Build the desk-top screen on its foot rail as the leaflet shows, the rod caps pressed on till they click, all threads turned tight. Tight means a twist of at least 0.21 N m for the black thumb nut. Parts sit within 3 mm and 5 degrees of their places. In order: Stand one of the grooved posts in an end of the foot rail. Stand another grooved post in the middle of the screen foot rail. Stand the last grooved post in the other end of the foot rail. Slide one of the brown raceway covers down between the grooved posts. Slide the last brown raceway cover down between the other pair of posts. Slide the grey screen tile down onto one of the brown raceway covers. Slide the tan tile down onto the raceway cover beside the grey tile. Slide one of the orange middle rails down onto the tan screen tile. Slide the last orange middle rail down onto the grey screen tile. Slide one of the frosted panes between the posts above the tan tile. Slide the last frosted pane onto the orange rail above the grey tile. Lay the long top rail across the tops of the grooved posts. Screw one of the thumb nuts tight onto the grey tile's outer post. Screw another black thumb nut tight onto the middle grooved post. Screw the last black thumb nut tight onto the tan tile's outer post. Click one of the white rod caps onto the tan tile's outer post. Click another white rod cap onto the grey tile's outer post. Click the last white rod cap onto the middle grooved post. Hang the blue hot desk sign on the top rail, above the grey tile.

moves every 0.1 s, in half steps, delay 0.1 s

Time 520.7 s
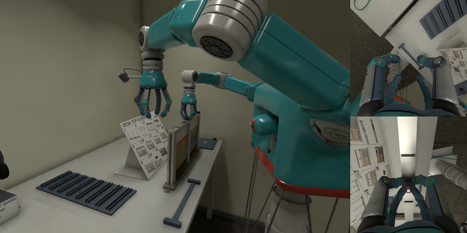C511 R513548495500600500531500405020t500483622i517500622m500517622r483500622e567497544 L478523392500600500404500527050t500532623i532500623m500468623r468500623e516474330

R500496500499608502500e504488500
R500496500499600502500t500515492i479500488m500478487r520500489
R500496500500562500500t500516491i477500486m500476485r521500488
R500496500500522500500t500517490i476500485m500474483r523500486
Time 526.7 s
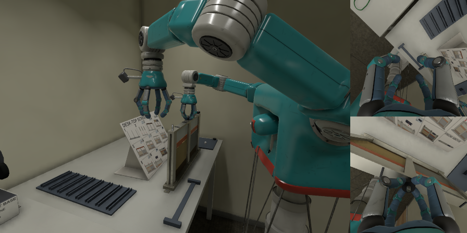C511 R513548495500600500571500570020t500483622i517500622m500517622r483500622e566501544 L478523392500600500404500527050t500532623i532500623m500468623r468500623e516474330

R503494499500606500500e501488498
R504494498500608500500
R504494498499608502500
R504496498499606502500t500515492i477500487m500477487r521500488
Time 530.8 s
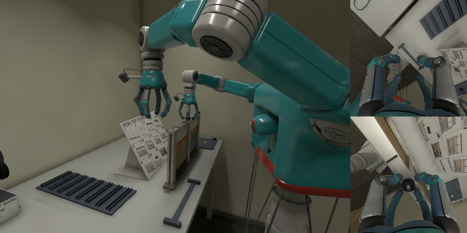C511 R513548495500600500500500600038t500474623i525500623m500525623r474500623e566502544 L478523391500600500404500527050t500532623i532500623m500468623r468500623e516474330

R502498501500390500500
R502498501500390500500
R501496498500392500500
R503496499502392501500
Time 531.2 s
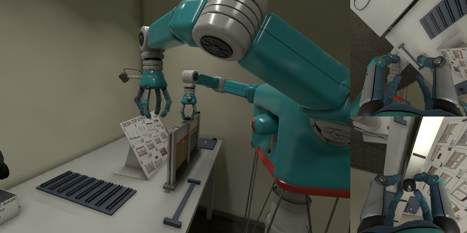C511 R513548495500600500420500560038t500474623i525500623m500525623r474500623e565504544 L478523392500600500404500527050t500532623i532500623m500468623r468500623e516474330

R503498499502390501500
R503498499500390500500
R501496498501398498500e497502498
R500496500501436498500
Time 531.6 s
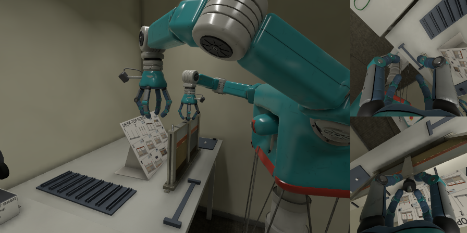C511 R514548495500600500400500491038t500474623i525500623m500525623r474500623e565505545 L478523392500600500404500527050t500532623i532500623m500468623r468500623e516474330

R502498501500478500500
hold
hold
R503496499500504500500t500505500i495500500m500496501r505500500
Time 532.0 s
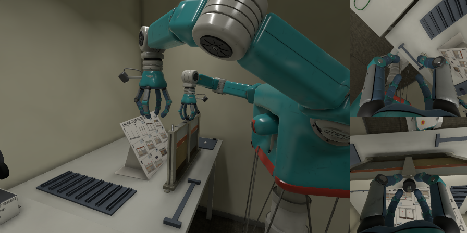C511 R513548495500600500407500464038t500474623i525500623m500525623r474500623e565505544 L478523392500600500404500527050t500532623i532500623m500468623r468500623e516474330

R503496499500508500500t500506500i494500500r506500500
R503498499500514500500t500506500i494500500m500495500
R501498498500518500500t500506500i494500500m500494500r506500500
R501496498500530500500t500504499i494500498m500493498r506500498
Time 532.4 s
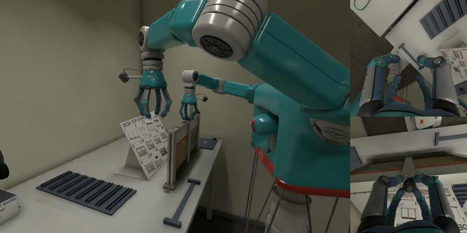C511 R514548495500600500405500469029t500480623i521500624m500522624r479500623e565505544 L478523392500600500404500527050t500532623i532500623m500468623r468500623e516474330

R502496501500544500500t500509495i486500493m500485493r514500493
R502498501500570500500t500509495i485500492m500485492r515500492
R502496501499594502500t500507496i487500493m500487493r512500494
R502496501499606502500t500511495i482500491m500482491r516500492
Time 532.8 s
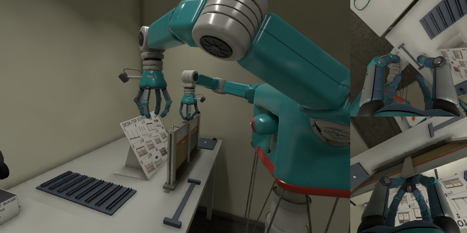C511 R513548495501600500400501504022t500483622i518500623m500519623r482500622e565505544 L478523391500600500404500527050t500532623i532500623m500468623r468500623e516474330

R502496501500608500500t500515491i476500485m500476486r522500487e501486498
R502494501500606500500t500517490i473500483m500473484r525500485
R502494501500606500500
R502494501499608502500
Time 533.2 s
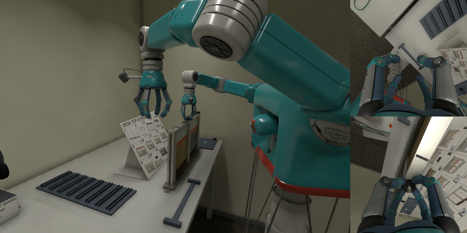C511 R513548495501600500434501575021t500484622i517500622m500518622r483500622e566503544 L478523391500600500404500527050t500532623i532500623m500468623r468500623e516474330

R503494502501608503500m500474484
R503494502500606500500
R502494504500606500500
R502494504500608500500
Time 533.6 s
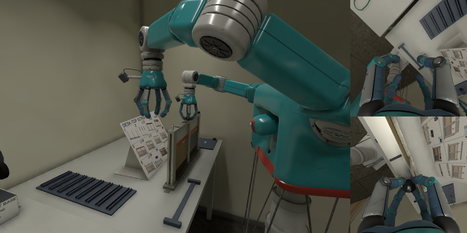C511 R513548495500600500508500600020t500484622i517500622m500518622r483500622e566502544 L478523391500600500404500527050t500532623i532500623m500468623r468500623e516474330

R503494502500608500500e504486500
R503494502500608500500
R503494502500608500500
R505494503500606500500
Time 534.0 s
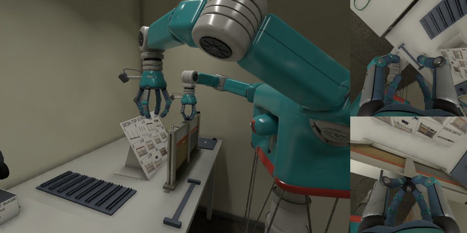C511 R513548495501600500578500562020t500484622i517500622m500518622r483500622e566500544 L478523391500600500404500527050t500532623i532500623m500468623r468500623e516474330

R505494503502606501500
R505494503502608501500
R505494503499608502500
R504494500500606500500e504486500
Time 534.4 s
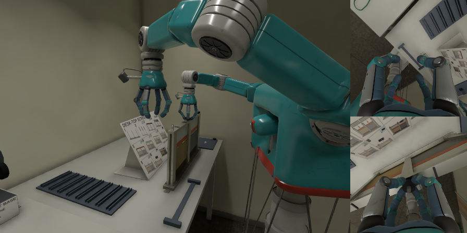C511 R513548495500600500599500486020t500484622i517500622m500517622r483500622e566499544 L478523391500600500404500527050t500532623i532500623m500468623r468500623e516474330

R504494500500606500500
R504494500500606500500
R504494500500606500500
R504494500500608500500
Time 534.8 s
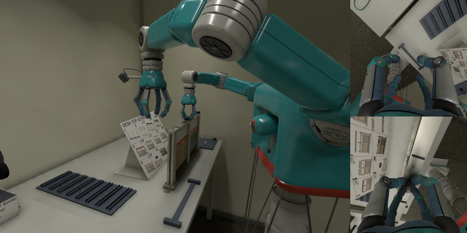C511 R513549495500600500558500419020t500484622i517500622m500518622r483500622e567497544 L478523391500600500404500527050t500532623i532500623m500468623r468500623e516474330

R504494500499608502500
R504494500499606502500
R504494500500600500500
R504494500500562500500e501490498
